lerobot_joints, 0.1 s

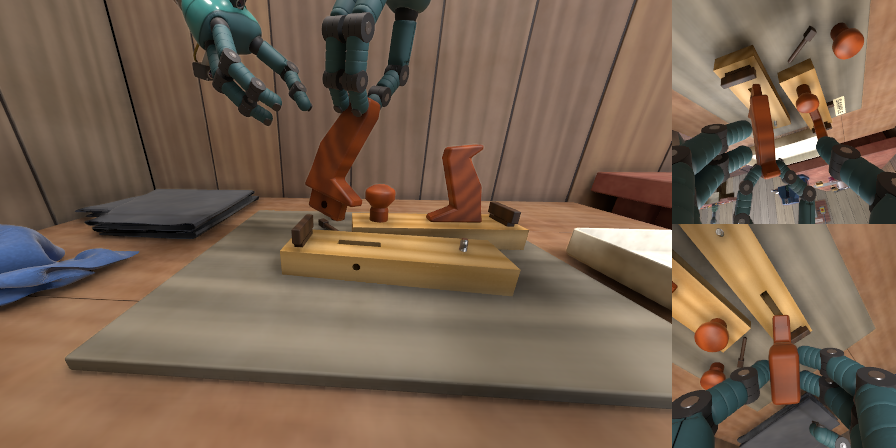R joints 112 61 -57 114 105 -88 -54, 444 -59 192, 3 27 -96, -71 69 17, 17, tips 0 -17 145, 12 17 146, -12 17 146. L joints 108 56 -60 85 -55 80 17, 518 24 200, -22 -60 -76, 82 -55 19, 52, tips 0 36 146, 12 -34 147, -12 -34 146. Torso joints 390. Base. Head -5 20. Camera 189 -9 155, 94 -9 -34, -10 -100 0
{"right_j1.pos": 111.6, "right_j2.pos": 61.4, "right_j3.pos": -57.3, "right_j4.pos": 113.6, "right_j5.pos": 105.0, "right_j6.pos": -87.7, "right_j7.pos": -54.5, "right_grip.pos": 13, "right_thumb_x.pos": 0.0, "right_thumb_y.pos": -17.0, "right_thumb_z.pos": 144.9, "right_index_x.pos": 11.5, "right_index_y.pos": 17.2, "right_index_z.pos": 145.9, "right_middle_x.pos": -11.5, "right_middle_y.pos": 17.0, "right_middle_z.pos": 146.4, "left_j1.pos": 107.6, "left_j2.pos": 55.8, "left_j3.pos": -59.7, "left_j4.pos": 84.6, "left_j5.pos": -55.2, "left_j6.pos": 80.1, "left_j7.pos": 16.5, "left_grip.pos": 42, "left_thumb_x.pos": 0.0, "left_thumb_y.pos": 35.5, "left_thumb_z.pos": 145.8, "left_index_x.pos": 11.5, "left_index_y.pos": -34.0, "left_index_z.pos": 146.7, "left_middle_x.pos": -11.5, "left_middle_y.pos": -33.9, "left_middle_z.pos": 146.3, "t1.pos": 389.8, "forward.pos": 0.0, "left.pos": 0.0, "turn_left.pos": 0.0, "pan.pos": -5.5, "tilt.pos": 19.9}

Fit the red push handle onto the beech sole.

{"right_j1.pos": 113.6, "right_j2.pos": 59.0, "right_j3.pos": -58.2, "right_j4.pos": 112.7, "right_j5.pos": 104.2, "right_j6.pos": -92.0, "right_j7.pos": -61.0, "right_grip.pos": 2, "right_thumb_x.pos": 0.0, "right_thumb_y.pos": 13.1, "right_thumb_z.pos": 128.8, "right_index_x.pos": 11.5, "right_index_y.pos": -6.4, "right_index_z.pos": 135.4, "right_middle_x.pos": -11.5, "right_middle_y.pos": -8.9, "right_middle_z.pos": 134.4, "left_j1.pos": 107.6, "left_j2.pos": 55.8, "left_j3.pos": -59.7, "left_j4.pos": 84.6, "left_j5.pos": -55.2, "left_j6.pos": 80.1, "left_j7.pos": 16.5, "left_grip.pos": 42, "left_thumb_x.pos": 0.0, "left_thumb_y.pos": 35.4, "left_thumb_z.pos": 145.8, "left_index_x.pos": 11.5, "left_index_y.pos": -33.8, "left_index_z.pos": 146.7, "left_middle_x.pos": -11.5, "left_middle_y.pos": -34.2, "left_middle_z.pos": 146.3, "t1.pos": 389.8, "forward.pos": -0.1, "left.pos": -0.1, "turn_left.pos": 0.0, "pan.pos": -5.4, "tilt.pos": 19.9}
